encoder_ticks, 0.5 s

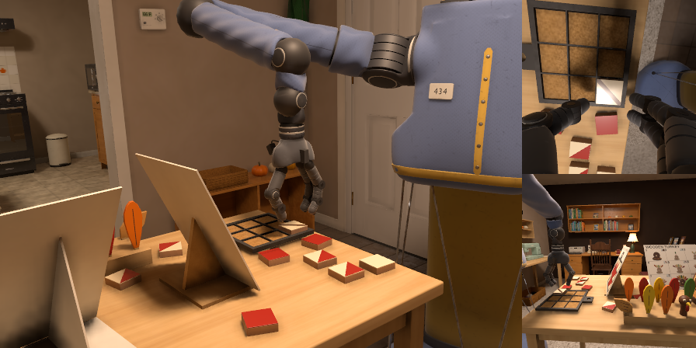R joints 119 54 -122 139 -72 5 6, 508 -280 73, -2 1 -100, -96 26 2, 63, tips 0 -43 176, 15 42 177, -15 42 178. Torso joints 564. Camera 1444 355 435, -76 -60 -23, -61 79 -4
3396,2661,655,3630,1232,2105,2121,63,0,-43,176,15,42,177,-15,42,178,564

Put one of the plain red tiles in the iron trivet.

3363,2547,673,3603,1268,2099,2147,63,0,-44,177,15,43,178,-15,42,178,563
